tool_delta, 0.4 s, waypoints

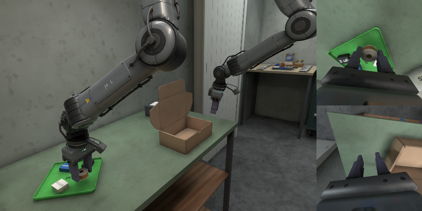R 279 380 986, -13 98 13, -44 6 -90, 34. L -294 426 569, -12 99 8, -50 0 -86, 44. Base. Camera 483, -2 32 95, 100 6 0

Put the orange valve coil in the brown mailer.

R500500500500500500500 L543418448501500510497
